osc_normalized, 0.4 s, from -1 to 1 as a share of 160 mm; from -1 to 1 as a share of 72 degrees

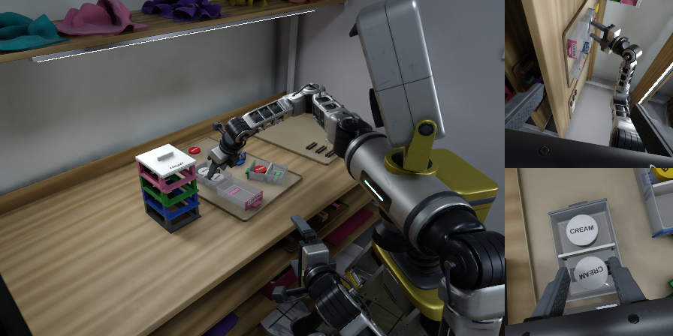R 370 -509 59, 27 -38 -88, -81 -59 0, 50. L 265 -27 146, 0 -99 -17, 0 -17 99, 110. Base. Camera 521 558 738, -21 -82 -53, -97 24 1

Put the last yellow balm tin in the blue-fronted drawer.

[0.168, -0.261, 0.154, 0.000, -0.001, 0.009, -0.05, 0.000, 0.000, 0.000, 0.000, 0.000, 0.000, -1.00, 0.000, 0.000, 0.000]
